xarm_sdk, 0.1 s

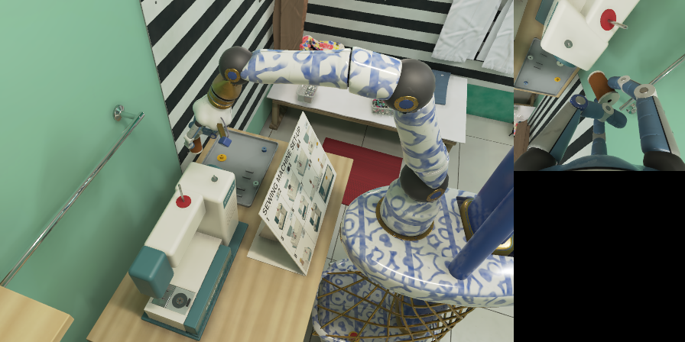R 626 6 418, 43 -1 -90, 90 -2 43, 35, tips 0 29 103, 21 11 148, -22 12 148. Base. Camera 391 650 1102, 9 -63 -77, -99 -13 -1
arm.set_servo_cartesian([626.2, 5.7, 417.8, 154.5, 0.2, 88.4])
arm.set_gripper_position(211)
arm.move_thumb(0.0, 28.6, 102.5)
arm.move_index(21.0, 11.3, 147.8)
arm.move_middle(-21.6, 11.8, 147.8)
base.move(0.0, 0.0, 0.0)

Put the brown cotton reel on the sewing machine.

arm.set_servo_cartesian([639.3, 61.7, 416.6, 154.5, 0.2, 92.4])
arm.set_gripper_position(124)
arm.move_thumb(0.0, 28.0, 102.3)
arm.move_index(12.0, 9.3, 144.8)
arm.move_middle(-11.7, 10.5, 144.8)
